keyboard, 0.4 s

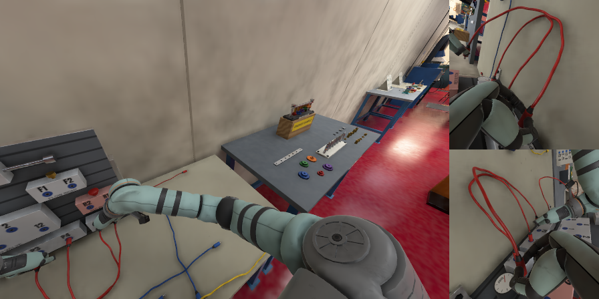R -353 507 288, -24 81 54, -78 17 -60, 3, tips 16 28 91, 15 48 92, 5 38 53. L -539 579 175, -37 90 24, -79 -17 -58, 2, tips 15 -28 91, 15 -48 92, 5 -38 52. Base. Head -38 31. Camera 637, 3 57 82, 100 -5 0

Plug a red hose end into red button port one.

R> x3 L> a9 f1 w13 k5 e1 l4 x2 thumb 0 -2 -2 index 0 2 -2
